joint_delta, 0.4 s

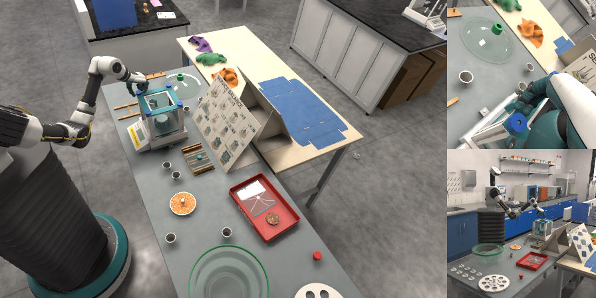R joints 34 -5 95 -19 -95 18, 566 -245 244, 0 0 -100, 91 -41 0, 36, tips 15 22 124, 24 72 126, 7 72 125, -10 40 60, -22 40 55. Torso joints 443. Base. Camera -340 -912 1123, 63 16 -76, 31 -95 6

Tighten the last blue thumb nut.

R493564536687491348499t500500500i500499500m500499500r500500503l501499505 B500500500
